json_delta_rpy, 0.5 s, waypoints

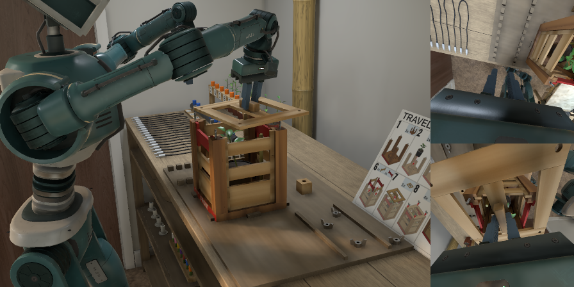R 484 62 324, -13 23 -97, -87 -50 0, 17. L 315 380 328, 0 0 -100, 30 -96 0, 22. Base. Camera 375 -1131 638, 1 94 -33, 100 -3 -4

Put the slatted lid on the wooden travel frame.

{"right": {"position": {"x": -28.1, "y": 70.3, "z": -16.7}, "rotation": {"roll": 0.1, "pitch": 0.2, "yaw": -11.4}, "grip": 0.00}, "left": {"position": {"x": 0.1, "y": -0.2, "z": -0.2}}, "base": {"forward": 0.0, "left": -0.1, "turn_left": 0.0}}
